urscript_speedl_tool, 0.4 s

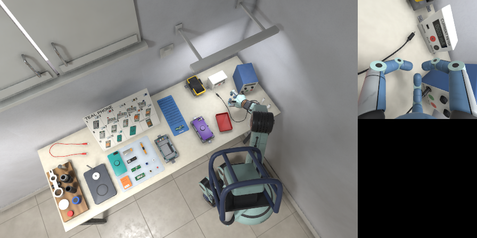R 387 1532 805, -38 64 67, 58 -40 71, 22, tips 0 -19 133, 16 9 133, -16 10 132. Base. Camera 1596, 1 92 38, 100 -1 0

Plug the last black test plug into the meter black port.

speedl(in_tool([0.067, -0.057, 0.056, 0.44, -0.16, -0.29]), a=5)
rq_move(215)
set_thumb([0.000, 0.000, 0.000])
set_index([0.000, 0.000, 0.000])
set_middle([0.000, 0.000, 0.000])
set_base([0.000, 0.000, 0.000])
